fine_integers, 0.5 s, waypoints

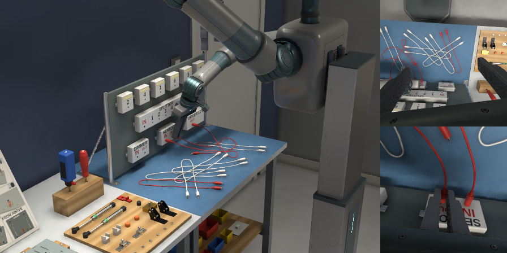R 621 35 978, 36 1 -93, -3 100 0, 11. L 327 212 1469, 0 0 -100, -23 97 0, 128. Base. Camera -656 1761 1909, 53 -76 -38, -82 -57 -1
62122,3510,97765,-398,27780,63,1135,32744,21249,146926,3681,-31188,-32,12800,0,0,0

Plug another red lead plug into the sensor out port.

62119,3511,97760,-403,27767,82,2635,32744,21249,146926,3681,-31192,-43,7405,-23,-4,0
